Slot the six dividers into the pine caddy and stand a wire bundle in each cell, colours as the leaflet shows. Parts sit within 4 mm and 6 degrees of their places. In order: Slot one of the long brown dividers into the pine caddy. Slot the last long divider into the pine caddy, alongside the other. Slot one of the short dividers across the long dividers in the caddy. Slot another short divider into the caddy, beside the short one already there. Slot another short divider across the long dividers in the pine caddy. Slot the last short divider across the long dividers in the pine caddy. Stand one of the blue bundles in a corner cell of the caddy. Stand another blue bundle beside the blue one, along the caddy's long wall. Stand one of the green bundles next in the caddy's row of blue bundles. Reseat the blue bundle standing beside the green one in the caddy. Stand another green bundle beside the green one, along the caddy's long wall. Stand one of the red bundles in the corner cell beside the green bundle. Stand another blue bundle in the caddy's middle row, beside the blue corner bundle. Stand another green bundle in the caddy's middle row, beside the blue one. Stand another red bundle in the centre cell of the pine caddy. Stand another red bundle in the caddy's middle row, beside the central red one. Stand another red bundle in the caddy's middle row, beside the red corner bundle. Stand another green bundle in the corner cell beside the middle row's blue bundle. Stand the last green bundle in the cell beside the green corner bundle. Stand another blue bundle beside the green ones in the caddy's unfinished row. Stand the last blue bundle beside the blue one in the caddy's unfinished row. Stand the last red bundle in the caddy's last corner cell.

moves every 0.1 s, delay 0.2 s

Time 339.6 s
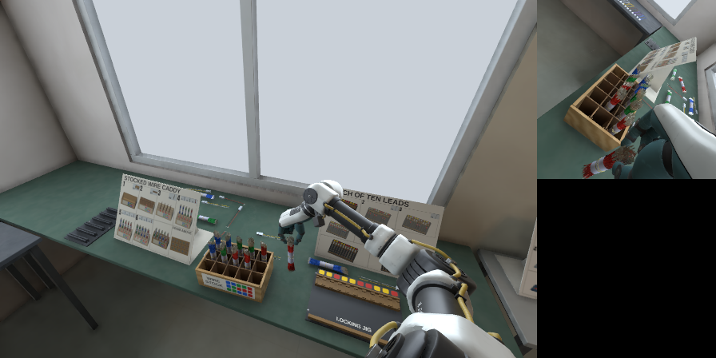C533 R514646386504600495402505517010t515529624i516563626m507544567r490541560l479540554e571603317 E460532

R463455491499483503500m500501498l500501498
R466461495502484504500m500501498r499501499
R471470499504486503500
R479481502505489502500
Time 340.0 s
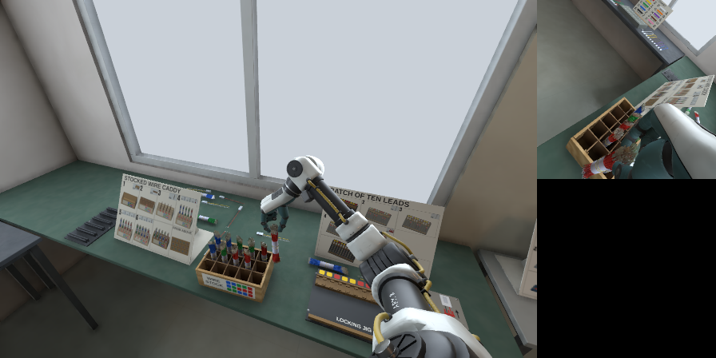C533 R500628382502600493400502492010t515529624i515563625m507544564r490542557l478541552e555605324 E460532

R486489502504492501500
R493495500
R498497499501499500500
hold
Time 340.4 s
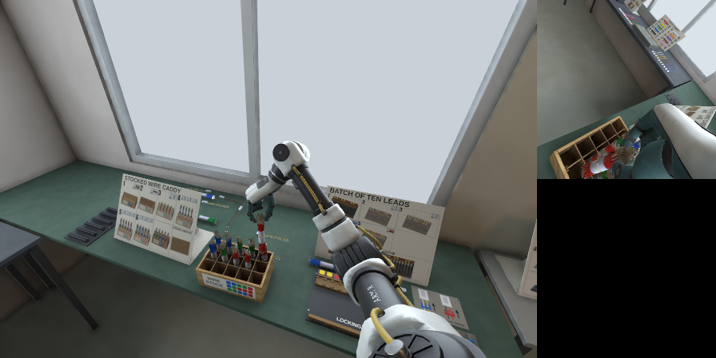C533 R492621384500600499402500478010t515529624i515563625m507545562r490542557l478542552e545605327 E460532

hold
hold
hold
R499498498
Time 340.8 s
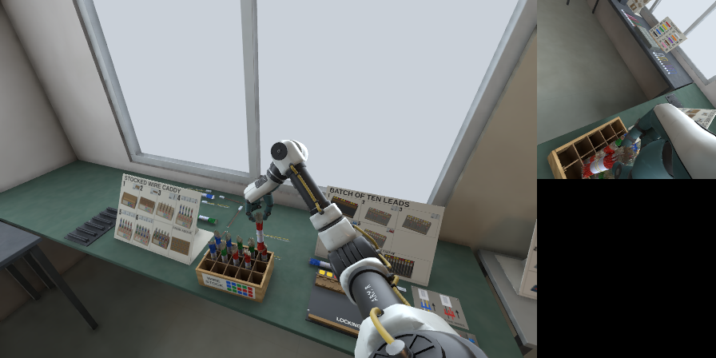C533 R492621384500600500403500478010t515529624i515563625m507545562r490542557l478542552e545605327 E460532

R499498497
hold
hold
hold
Rr500501499l501499501
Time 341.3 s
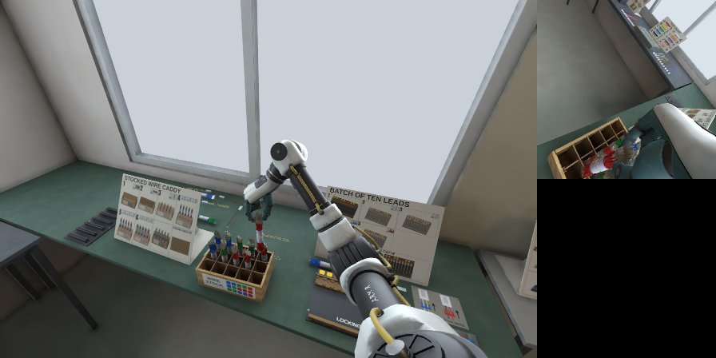C533 R492621383500600500403500478010t515529624i515563625m507545562r490542557l478542552e545605327 E460532

hold
Rl501499501
Rl501499501
hold
Rl501499501
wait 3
R500507498501500501500
R500518498
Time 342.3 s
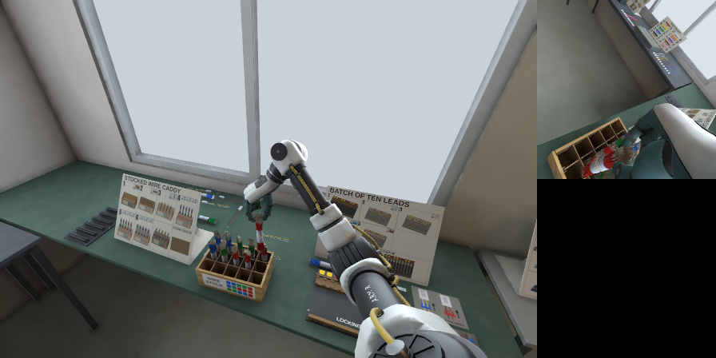C533 R492621383500600500403500478010t515529624i515563625m507545562r490543556l479539553e545605327 E460532

R500529498501500502500
R499537498
R499544498500500501500
R499548498
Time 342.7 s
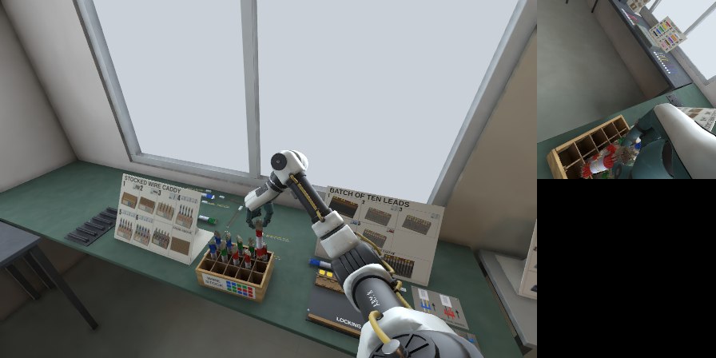C533 R492632383498600501403498478010t515529624i515563625m507545562r490543556l479539553e547609324 E460532

R499546498
R500542499
R500537498
R500529498
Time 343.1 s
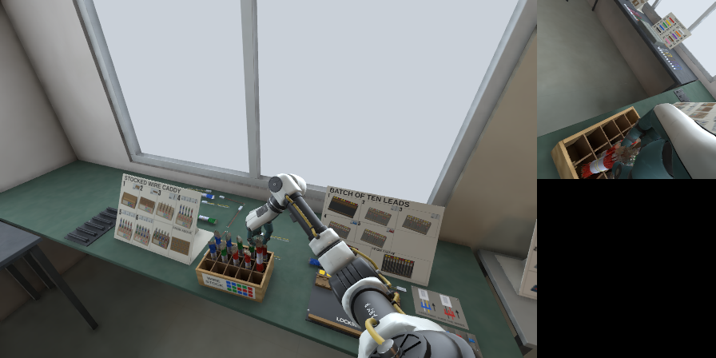C533 R491652383498600500403498478010t515529624i515563625m507545562r490543556l479539553e545615319 E460532

R500521498
R500514499
R500506499
hold
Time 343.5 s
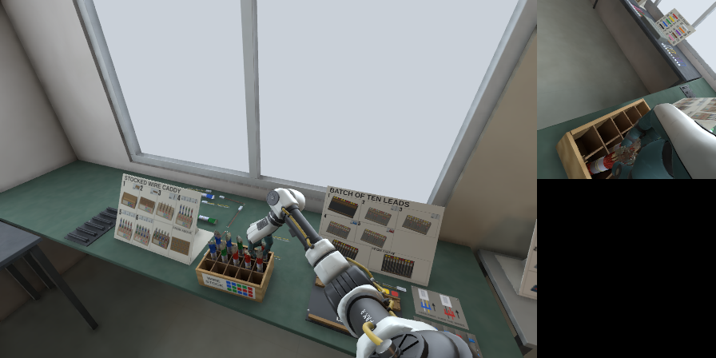C533 R491663383498600500403498478010t515529624i515563625m507545562r490543556l479539553e543618317 E460532

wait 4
R500499499
hold
hold
hold
Rt501509498i501491498l500499501
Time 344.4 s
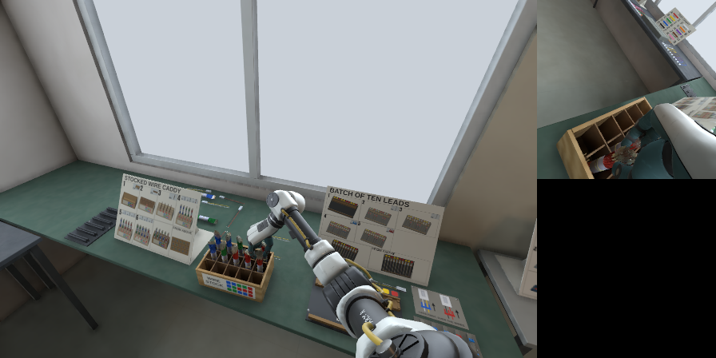C533 R492663384498600500403498478010t515529624i515563625m507545562r490543556l479539553e542618317 E460532

Rt500499500i500499500l500500501
Rt500498500i500502500l500501500
Rt500496500i500504500l500501500
Rt500496500i500506500m500500502r500499502l501500501
Rm500497504r500500504l501499504
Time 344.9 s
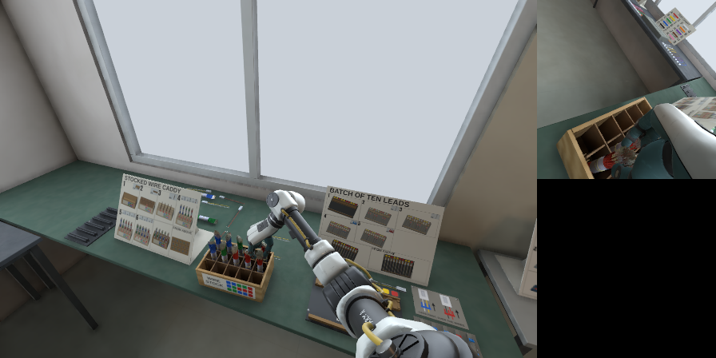C533 R492663383498600500403498478015t515525624i515566626m507545563r490543556l478540553e542618317 E460532

Rt500499500m499500507r500499504
Rm499500506r500497504l500500503
Rm500500506r500498504l500500503
Rm500500502r500499505l500500502
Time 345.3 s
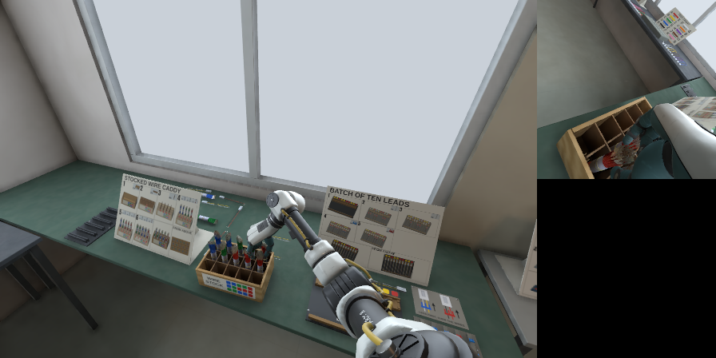C533 R492663383498600500403498478019t515523624i515571626m506544570r490541561l478539557e542618317 E460532

Rm500500502
Rm500500502
Rm500500502r500500501l501500501
R500496499t500499500m500500502
R500488499
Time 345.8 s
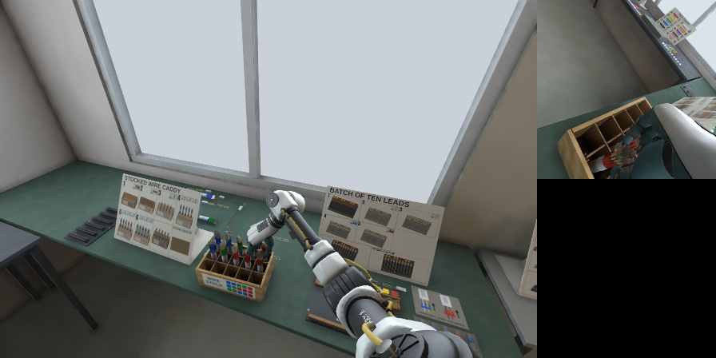C533 R492663383498600500403498478018t515523624i515571626m506543573r490540565l479539559e542618317 E460532

R500478499
R503474498501498501500
R507475497501495503500
R517481497502491505500
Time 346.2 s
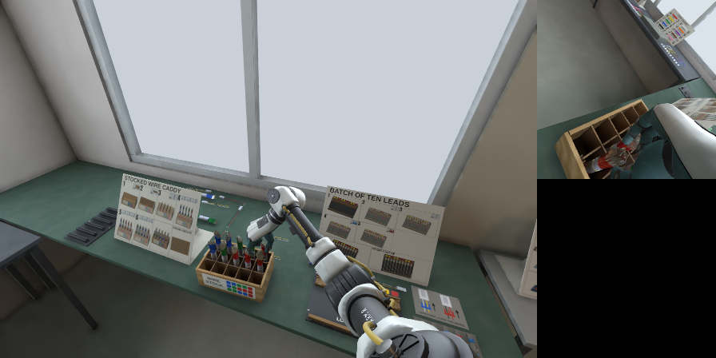C533 R492657383498600501403498477019t515523624i515571626m506543574r490540566l479539560e545617318 E460532

R527489496503488507500
R540500495503487508500
R550508494503488508500
R554515494503490507500
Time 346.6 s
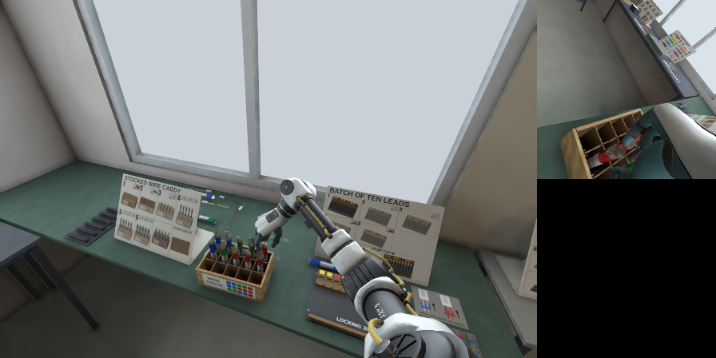C533 R502653383489599504408491462019t515523624i515571626m506543574r490540566l479539560e556611319 E460532

R552519494504493506500
R551522494505496505500
R551523494505499505500
R550523494506500504500
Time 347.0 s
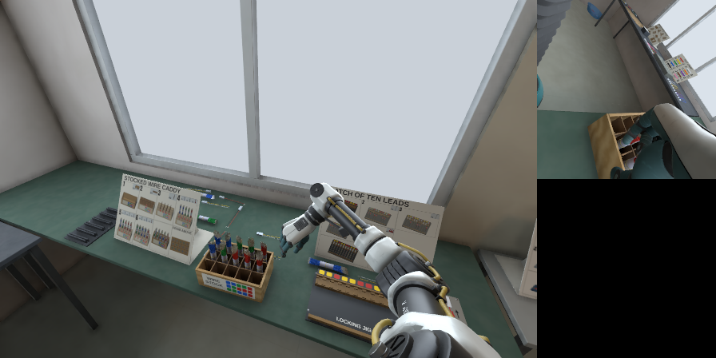C533 R523660381479597508414485452019t515523624i515571626m506543574r490540566l479539560e571604316 E460532

R549522494506501503500
R544519493507502502500
R538517494507503502500
R530513495506502501500
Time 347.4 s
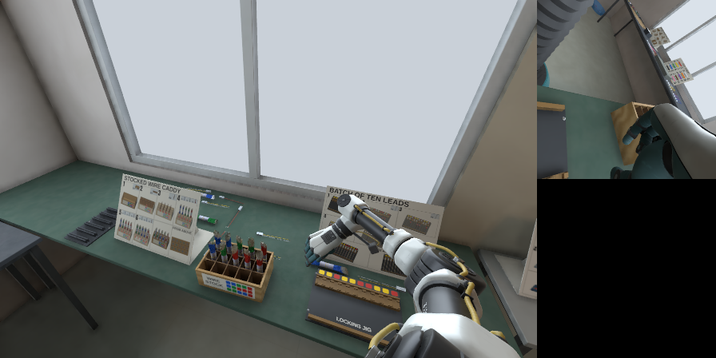C533 R543670379474595516414485452019t515523624i515571626m506543574r490540566l479539560e580598312 E460532

R522509496504502500500
R512504497
hold
hold
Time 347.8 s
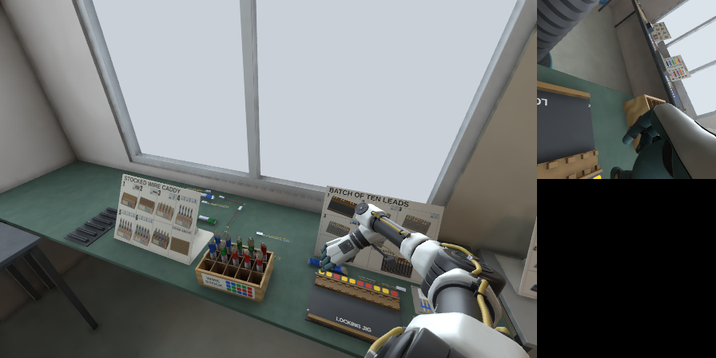C533 R553675378474594523412487453019t515523624i515571626m506543574r490540566l479539560e583596310 E460532

hold
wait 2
R498497498
hold
hold
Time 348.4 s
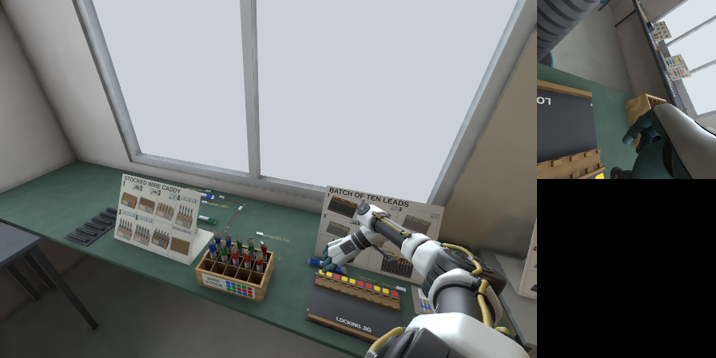C533 R552675378474594523412487453019t515523624i515571626m506543574r490540566l479539560e583596310 E460532

R499498498
hold
hold
B501500501
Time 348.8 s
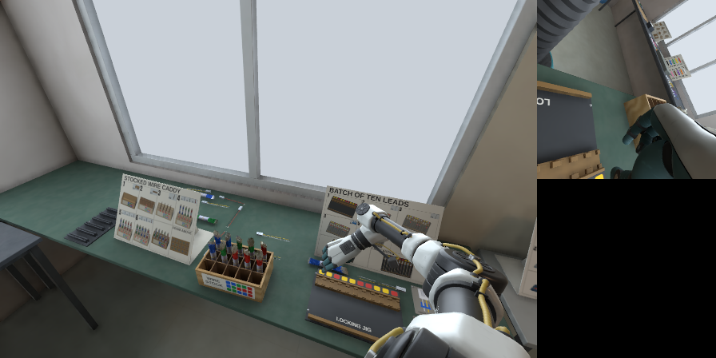C533 R552675378474594523412487453019t515523624i515571626m506543574r490540566l479539560e584596310 E460532

R499498499 B505499503
B510497507
B516496510
B521494514
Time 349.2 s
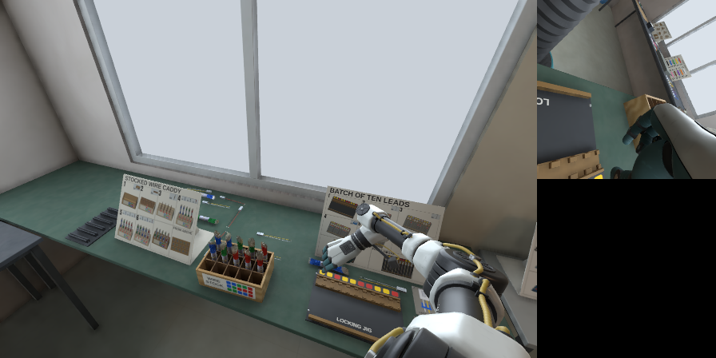C532 R552674379474594523412487453019t515523624i515571626m506543574r490540566l479539560e583596312 E460532

B526493518
B531492521
B535491523
B538490526
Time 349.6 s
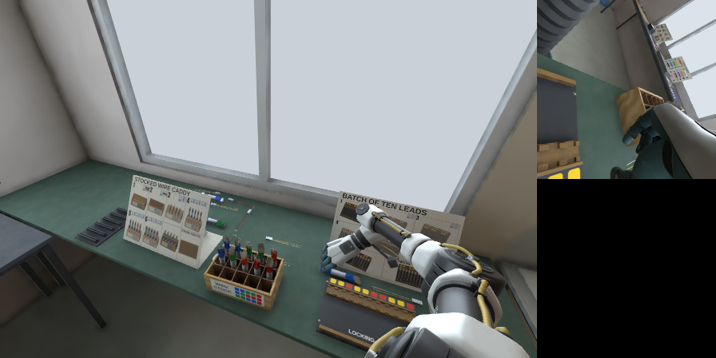C532 R552675379474594523412487453019t515523624i515571626m506543574r490540566l479539560e581596314 E460532

B543490529
B546489531
B549488533
B550488534
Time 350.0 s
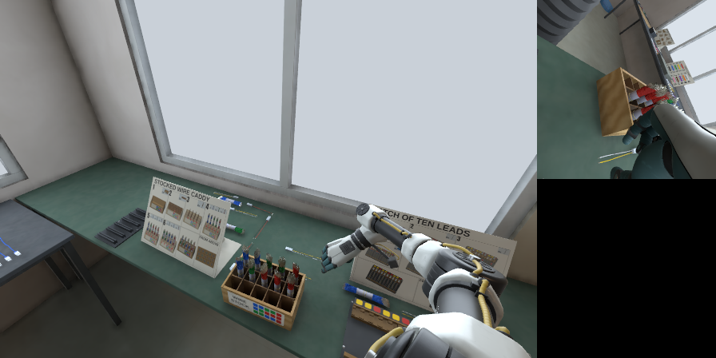C532 R552675378474594523412487453019t515523624i515571626m506543574r490540566l479539560e581596315 E460532

B552488535
B553488535
B555487536
B553487536
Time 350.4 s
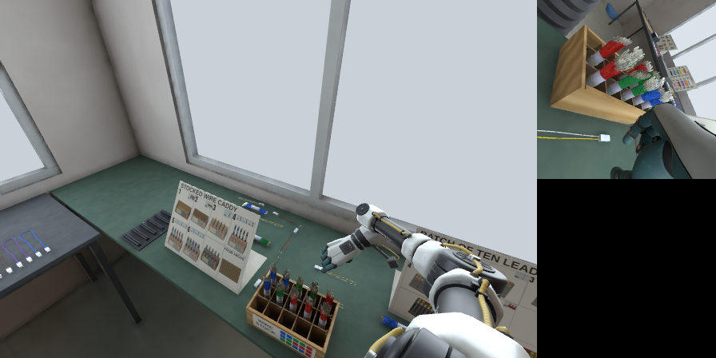C532 R552675378474594523412487453019t515523624i515571626m506543574r490540566l479539560e583596310 E460532

B552487536
B551488535
B550488533
B548488532
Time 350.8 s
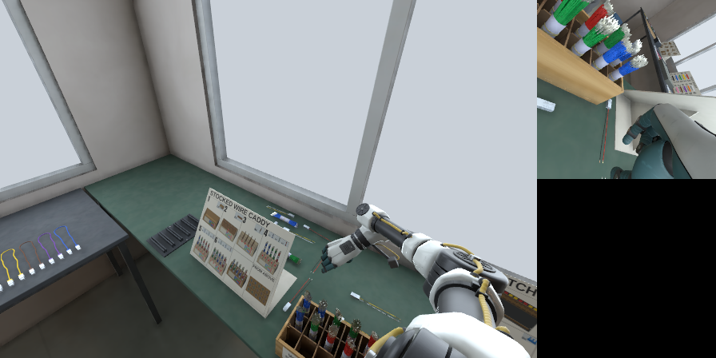C533 R552675378474594523412487453019t515523624i515571626m506543574r490540566l479539560e584596309 E460532

B544489530
B541490528
B538491525
B533492522
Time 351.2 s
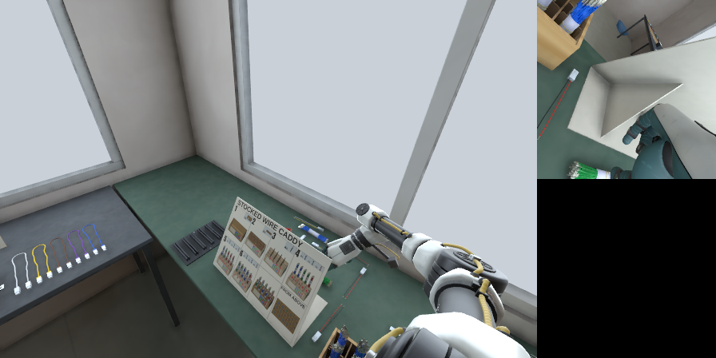C533 R552675378474594523412487453019t515523624i515571626m506543574r490540566l479539560e584596309 E460532

B529493519
B523494516
B519495513
B514496509
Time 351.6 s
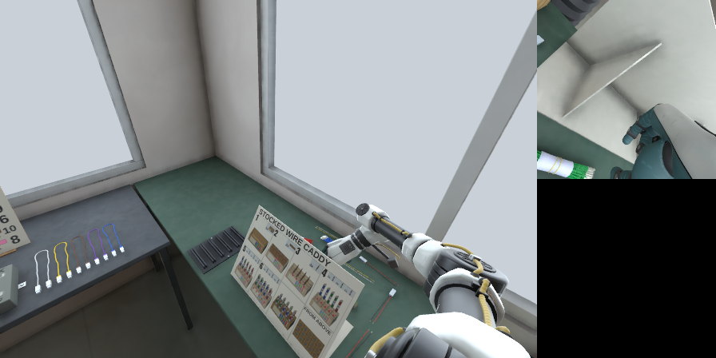C533 R552675377474594523412487453019t515523624i515571626m506543574r490540566l479539560e583596311 E460532

B508497505
hold
hold
hold
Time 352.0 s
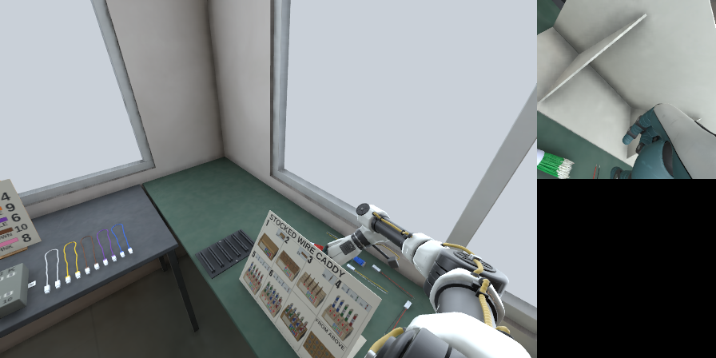C533 R553675377474594523412487453019t515523624i515571626m506543574r490540566l479539560e584596309 E460532

hold
hold
hold
R505503498502500499500
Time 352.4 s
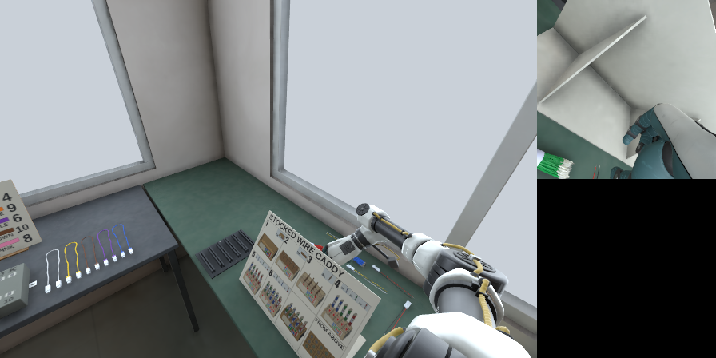C532 R552674378474594523412487453019t515523624i515571626m506543574r490540566l479539560e584596311 E460532

R513507496504500499500
R521511494506501498500
R526514493508501498500
R527516493510500497500
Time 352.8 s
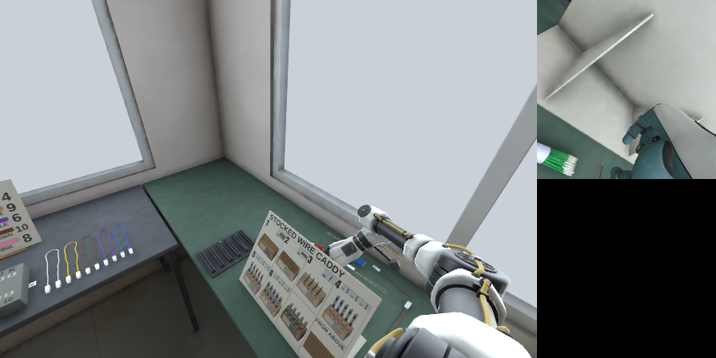C533 R556677377475593526412490453019t515523624i515571626m506543574r490540566l479539560e585595309 E460532

R524516493510500498500
R516513494508501499500
R509510495506501500500
R503504497504500499500
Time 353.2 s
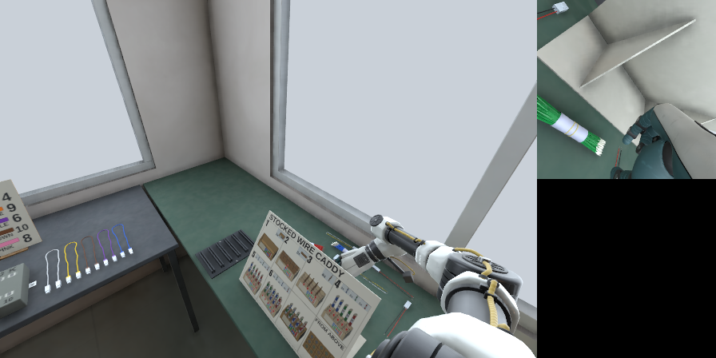C532 R567685376478589539412499453019t515523624i515571626m506543574r490540566l479539560e588595306 E460532

hold
hold
hold
R493506499
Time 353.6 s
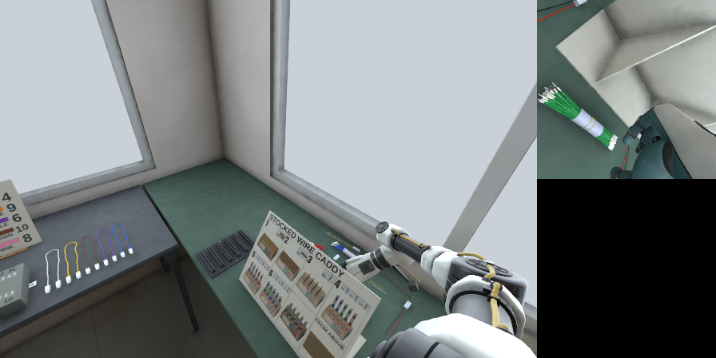C532 R568686375479588543412501453019t515523624i515571626m506543574r490540566l479539560e588595306 E460532

R487514499
R482519499500500501500
R482519499
R484516498
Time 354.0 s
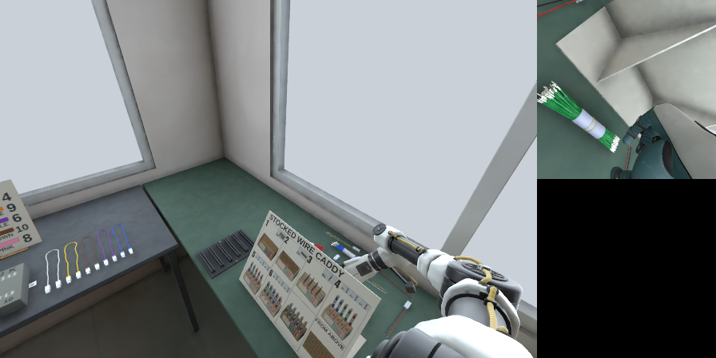C532 R565690375478588542412501453019t515523624i515571626m506543574r490540566l479539560e585601305 E460532

R488511498
R493505499
hold
R499498499
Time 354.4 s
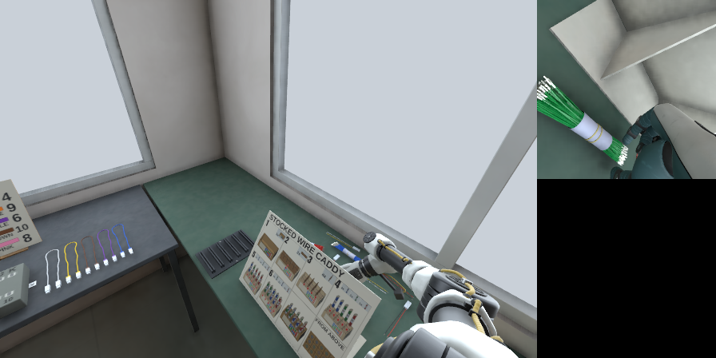C533 R560697375478588542412500453019t515523624i515571626m506543574r490540566l479539560e580607305 E460532

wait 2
Rt501505500i500494500
hold
Rt500505500i500493500
Rt500505500i500493500
